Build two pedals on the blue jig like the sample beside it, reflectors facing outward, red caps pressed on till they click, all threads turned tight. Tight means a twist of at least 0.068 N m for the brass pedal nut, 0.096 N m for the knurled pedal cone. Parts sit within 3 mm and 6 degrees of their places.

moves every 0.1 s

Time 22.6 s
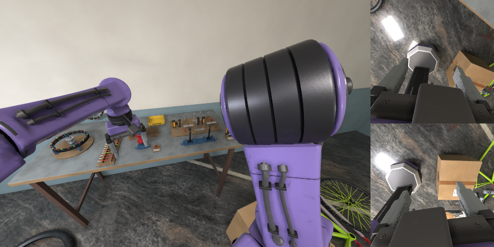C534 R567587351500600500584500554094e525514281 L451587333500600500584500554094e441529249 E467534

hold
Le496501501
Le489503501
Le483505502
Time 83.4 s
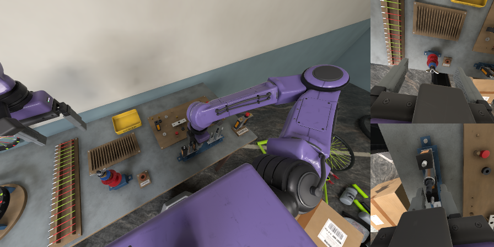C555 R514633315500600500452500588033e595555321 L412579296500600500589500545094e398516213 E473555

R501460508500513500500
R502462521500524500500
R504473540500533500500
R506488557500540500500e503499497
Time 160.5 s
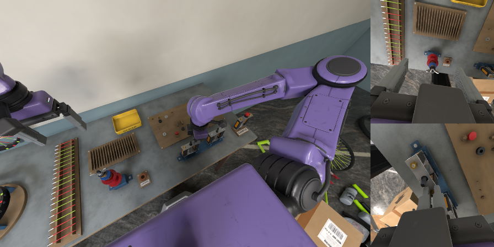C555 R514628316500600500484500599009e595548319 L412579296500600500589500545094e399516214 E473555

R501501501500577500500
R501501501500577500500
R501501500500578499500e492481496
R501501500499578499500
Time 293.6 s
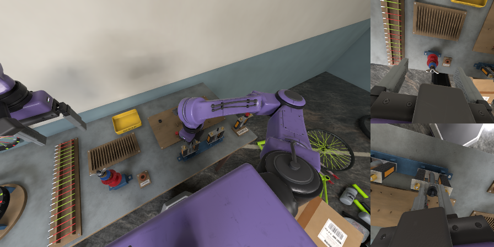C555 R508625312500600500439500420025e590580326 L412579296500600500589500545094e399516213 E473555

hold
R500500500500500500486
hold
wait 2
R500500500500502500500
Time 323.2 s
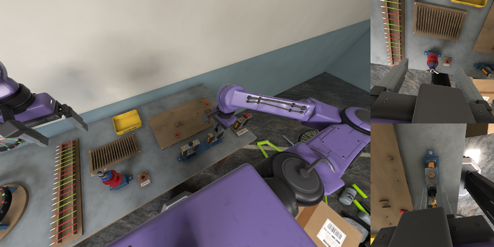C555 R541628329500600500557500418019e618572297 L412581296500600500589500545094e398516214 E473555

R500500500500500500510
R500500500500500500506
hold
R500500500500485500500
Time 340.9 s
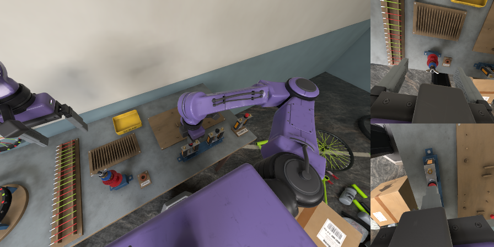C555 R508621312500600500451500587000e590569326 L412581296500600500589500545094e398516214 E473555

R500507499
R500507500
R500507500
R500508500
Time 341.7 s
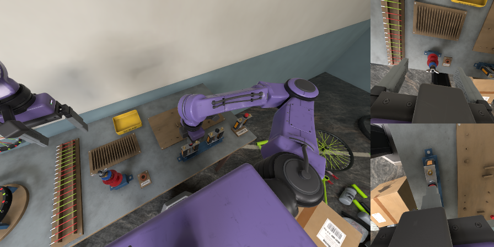C554 R508622312500600501452499587000e590569327 L412581296500600500589500545094e398516214 E473555

hold
R500505501
R500500502498501499500
R500499502
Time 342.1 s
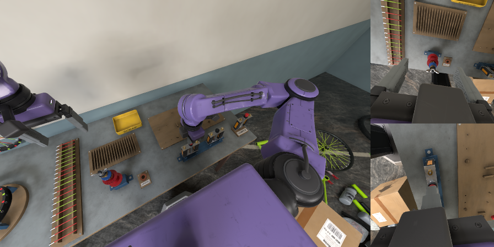C555 R508622312500600499452501588000e590569326 L412581296500600500589500545094e398516214 E473555

hold
hold
hold
hold
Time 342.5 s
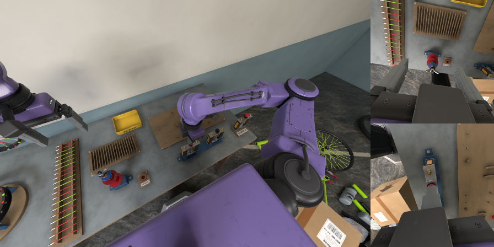C555 R508622312500600499452501588000e590569326 L412581296500600500589500545094e398516214 E473555

R500500500500500500528
hold
hold
hold
R500502500
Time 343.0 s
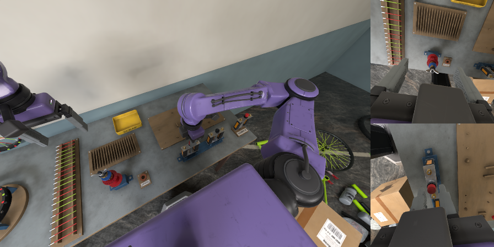C555 R508622312500600499452501588028e590569326 L412581296500600500589500545094e398516214 E473555

R500505500
R500508500
R501509500
R501507500
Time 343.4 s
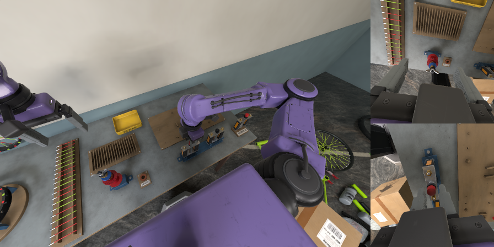C555 R508624312501600499452501588028e590570326 L412581296500600500589500545094e398516214 E473555

hold
hold
hold
hold
R500500500500500500482
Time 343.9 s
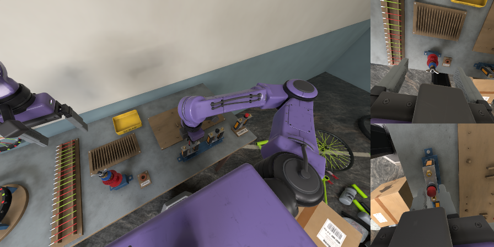C555 R508625312500600499452501588028e591570326 L412581296500600500589500545094e398516214 E473555

hold
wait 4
R499499501
hold
hold
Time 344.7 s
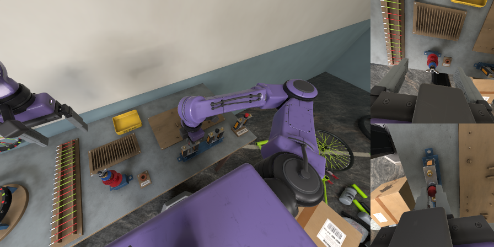C555 R508625312501600499452501588017e590570326 L412581296500600500589500545094e398516214 E473555

R499498501
hold
hold
hold
R500500500500500500500
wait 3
R500500500500500500511
hold
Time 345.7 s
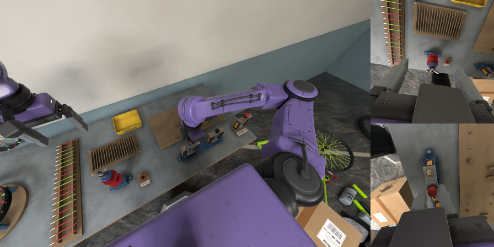C555 R508625312501600499452502588028e591570326 L412581296500600500589500545094e398516214 E473555

hold
hold
R500496500
R500486502
R501481508
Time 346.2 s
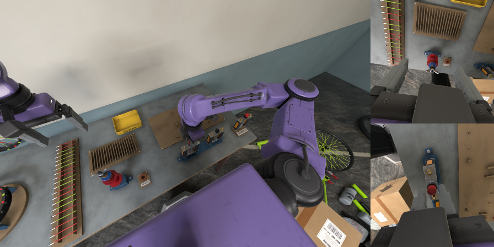C555 R508623312501600499452501588028e591569326 L412581296500600500589500545094e398516214 E473555

R506484520
R511494535
R518506551
R522514562
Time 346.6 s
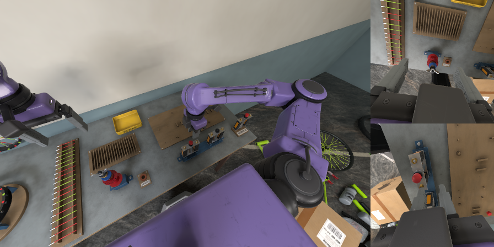C555 R511620321501600499452502588028e594569324 L412581296500600500589500545094e398516214 E473555

R525519568
R526521571501500500500e513513491 Le500500500
R526521572
R527521573
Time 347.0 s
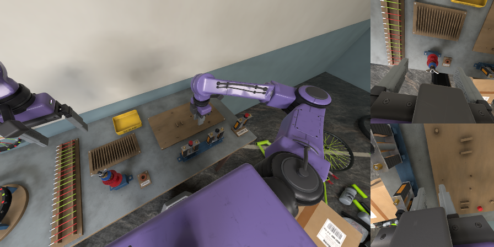C555 R520627346500600498452502588028e599572321 L412581296500600500589500545094e398516214 E473555

R527522573
R527522573
R526522572
R526521572
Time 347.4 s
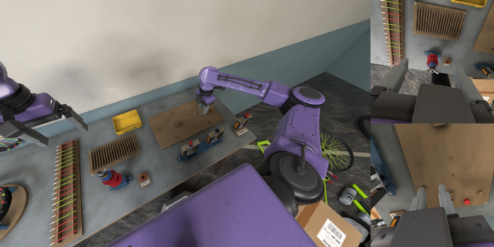C555 R528634369501600498452502588028e597574322 L412581296500600500589500545094e398516214 E473555

R526522572e479512513
R525521572
R525522570
R522522563
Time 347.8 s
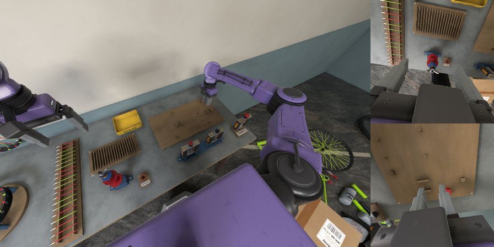C555 R536641392500600498452502588028e589578327 L412582296500600500589500545094e398516214 E473555

R517524547
R511523531
R505519516
R502514507
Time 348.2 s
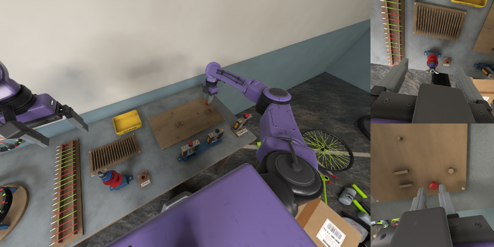C555 R540648402500600498452502588028e581581330 L412582296500600500589500545094e398516214 E473555

hold
R499504501
hold
hold
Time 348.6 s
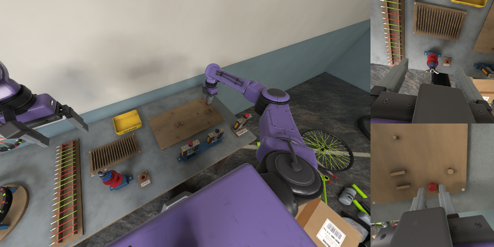C555 R540650402501600499452501588028e580582330 L412582296500600500589500545094e398516214 E473555

hold
R500506500
R500512500501500501500
R500515500
R500514500
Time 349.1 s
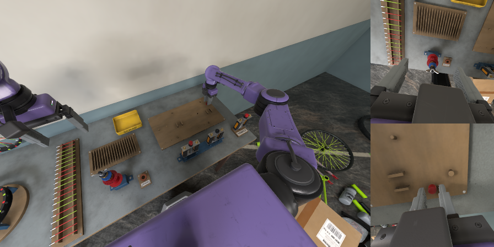C555 R540653402500600500452500588028e580583330 L412582296500600500589500545094e398516214 E473555

R500509500
hold
hold
hold
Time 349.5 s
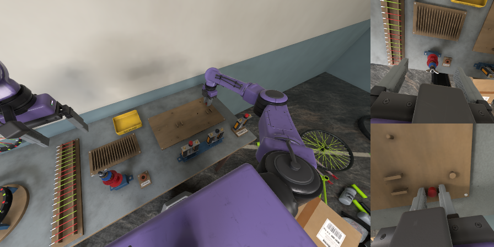C555 R540655402500600500452500588028e580583330 L412582296500600500589500545094e398516214 E473555

R500500500500500500482
hold
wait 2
R500498499
R500490497
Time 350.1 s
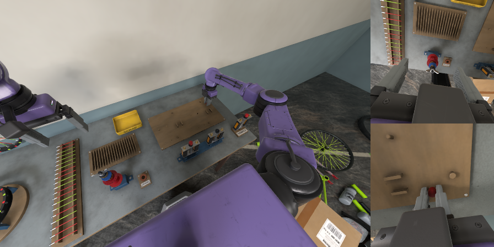C555 R540655402500600500452500588017e580583330 L412582296500600500589500545094e398516214 E473555

R500479492e513496495
R500468477
R501462460
R501461444
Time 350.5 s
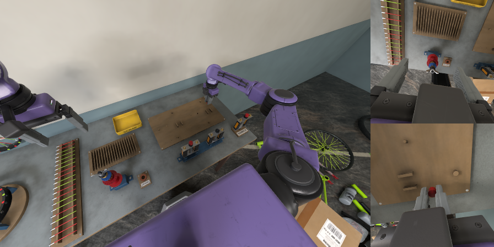C555 R540646396500600501452499588017e587580327 L412581296500600500589500545094e398516213 E473555

R502464434
R501467428
R501469426
R501469426
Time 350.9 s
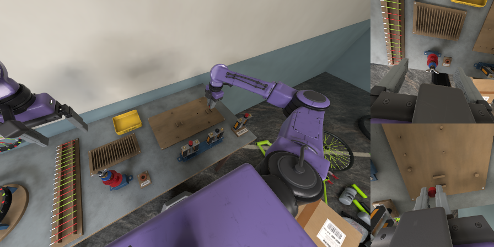C555 R540635376500600501452499588017e602575318 L412581296500600500589500545094e398516214 E473555

R501469426
R501469426
R501470426
R501471427
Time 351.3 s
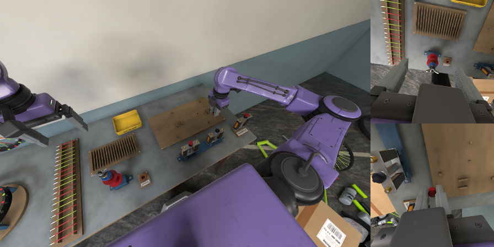C555 R540625353500600501452499588017e612572308 L412581296500600500589500545094e398516214 E473555

R501474430
R501483440
R501494454
R501503472
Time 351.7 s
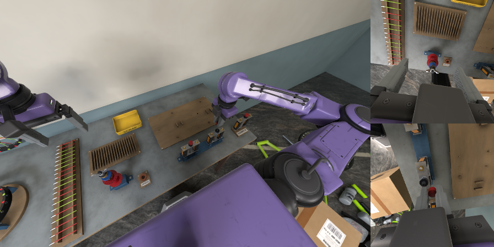C555 R541619333500600501452499588017e617572299 L412581296500600500589500545094e398516214 E473555

R500507486
R500507494
hold
hold
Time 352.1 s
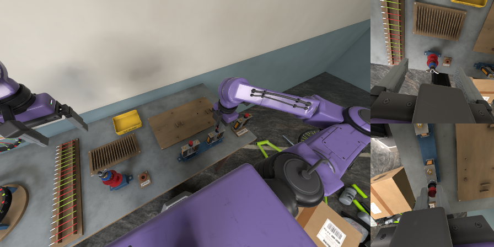C555 R541621329500600500452500588017e618572297 L412581296500600500589500545094e398516214 E473555

hold
hold
hold
R500501501
R500503501
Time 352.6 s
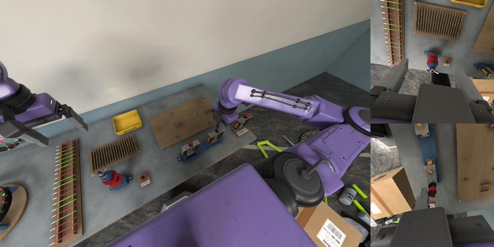C555 R541621329500600500452500588017e618572297 L412581296500600500589500545094e398516214 E473555

R500506501
R500507500
R500506500
hold
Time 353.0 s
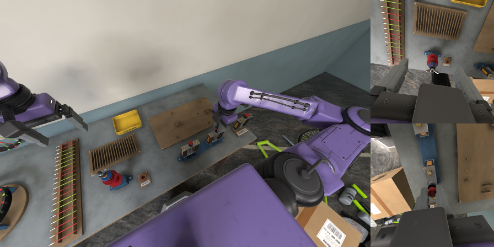C555 R541623329500600500452500588017e618572297 L412581296500600500589500545094e398516214 E473555

hold
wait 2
R500502500
R500504500
R500505500
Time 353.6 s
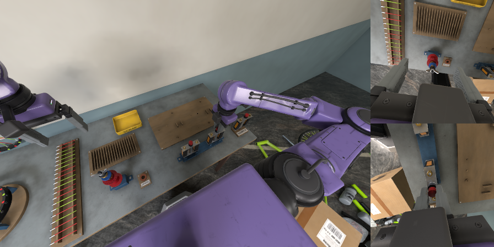C555 R541624329500600500452500588017e618572297 L412581296500600500589500545094e398516214 E473555

hold
hold
hold
R500501500500500500511
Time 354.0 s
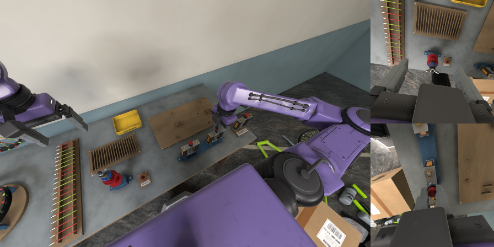C555 R541624330500600500452500588017e618572298 L412581296500600500589500545094e398516214 E473555

hold
hold
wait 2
R500495500
R500491500
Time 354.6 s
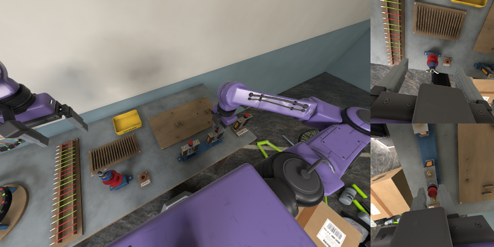C555 R541624329500600500452500588028e618572297 L412581296500600500589500545094e398516214 E473555

R500488500
R500489500
R500492500
hold
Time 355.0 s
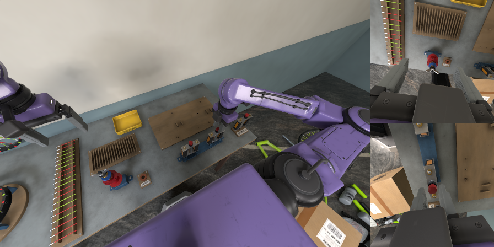C555 R541621329500600500452500588028e618572298 L412581296500600500589500545094e398516214 E473555

hold
hold
hold
R500500500500500500472
hold
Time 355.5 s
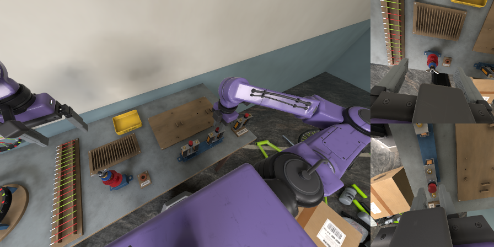C555 R541621330500600500452500588028e618572298 L412581296500600500589500545094e398516214 E473555

hold
hold
R500501500
R500503500
R500506500
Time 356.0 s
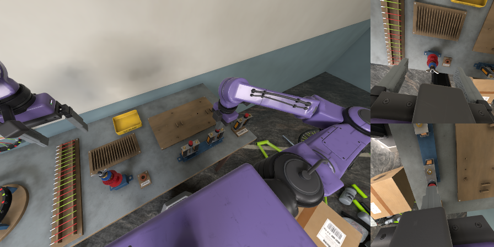C555 R541621330500600500452500588000e618572298 L412581296500600500589500545094e398516214 E473555

R500507500
R500507499
R500507499
R500508499
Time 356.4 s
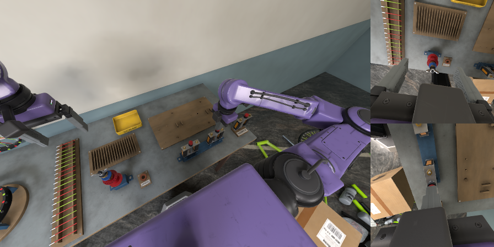C555 R541622330500600501452499588000e618572298 L412581296500600500589500545094e398516214 E473555

R500510499
hold
R500510500
hold
hold
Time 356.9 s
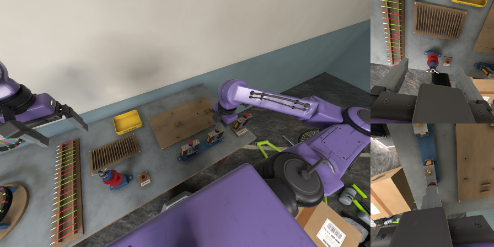C554 R541622330500600501452499588000e618572298 L412581296500600500589500545094e398516215 E473555

hold
R500504500
R500499499
R500498499
hold
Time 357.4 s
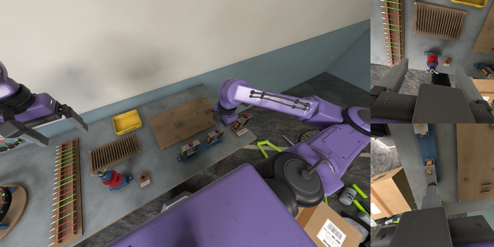C555 R541622329500600500452500588000e618572297 L412581296500600500589500545094e398516213 E473555

hold
hold
R500499500
hold
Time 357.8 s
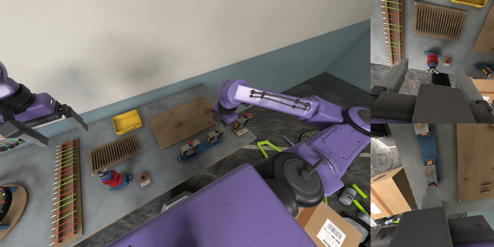C555 R541622329500600500452500588000e618572298 L412581296500600500589500545094e398516214 E473555

R500500501500500500528
hold
hold
hold
hold
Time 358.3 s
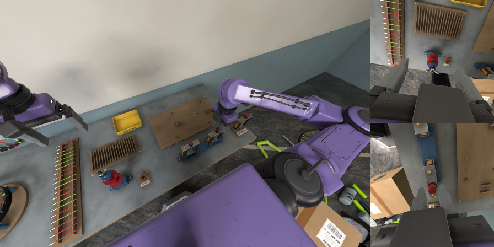C555 R541622330500600500452500588028e618572298 L412581296500600500589500545094e398516214 E473555

R500503500
R500507500
R500509499
R500508500
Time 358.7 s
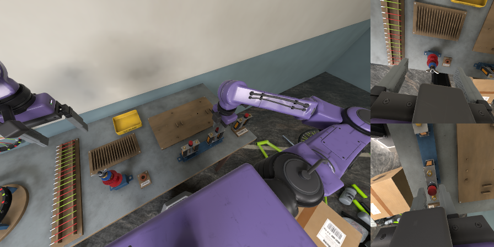C555 R541624329500600500452500588028e618572298 L412581296500600500589500545094e398516214 E473555

R500505500
R500503500
hold
hold
hold
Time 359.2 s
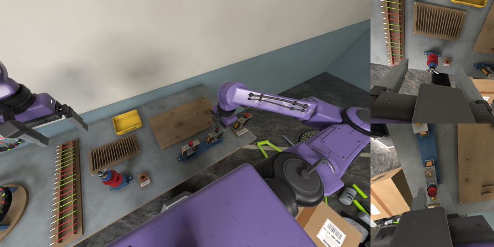C555 R541625330500600500452500588028e618572297 L412581296500600500589500545094e398516214 E473555

R500500500500500500482
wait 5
R500499500
hold
R500498500
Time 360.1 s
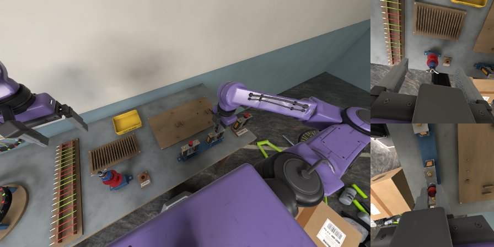C555 R541625329500600500452500588017e618572297 L412581296500600500589500545094e398516214 E473555

hold
hold
hold
R500500500
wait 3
R500500500500500500511
hold
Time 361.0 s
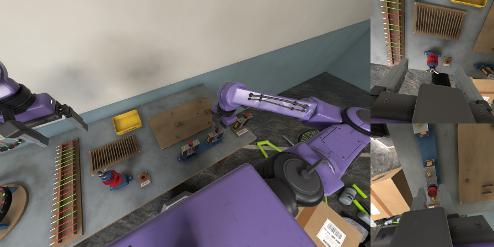C555 R541625329500600500452500588028e618572297 L412581296500600500589500545094e398516214 E473555

hold
hold
R500495499
R500482500
R500466501
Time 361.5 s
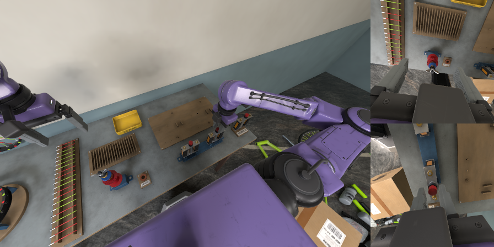C555 R541622329500600500452500588028e618572297 L412581296500600500589500545094e398516214 E473555

R501450505
R502441509
R504436516
R506439520
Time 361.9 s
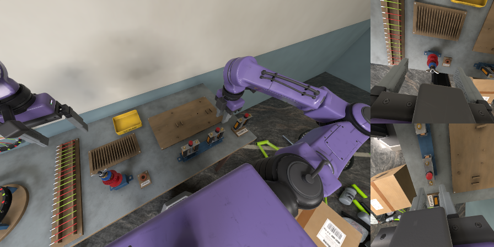C555 R542604333500600500452500588028e617571300 L412581296500600500589500545094e398516214 E473555

R506447520
R505459517
R503475511
hold
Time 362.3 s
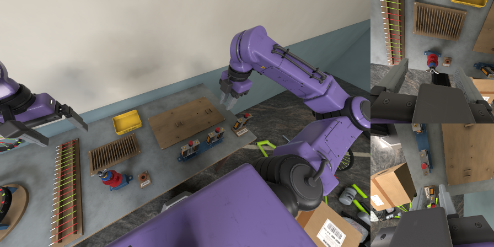C555 R543591337500600500452500588028e614568304 L412581296500600500589500545094e398516214 E473555

hold
hold
hold
hold
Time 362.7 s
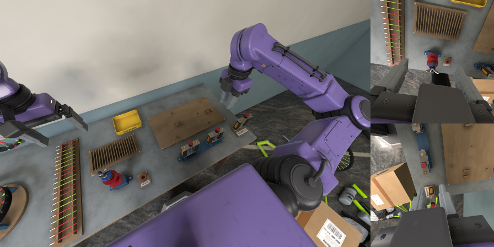C555 R543591338500600500452500588028e614568305 L412581296500600500589500545094e398516214 E473555

hold
hold
hold
hold
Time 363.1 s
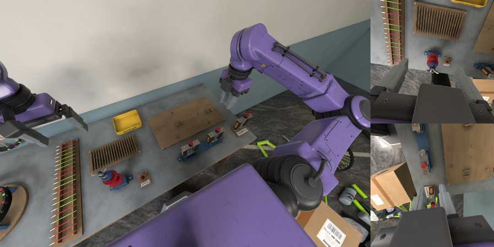C555 R543591338500600500452500588028e614568305 L412581296500600500589500545094e398516214 E473555

done
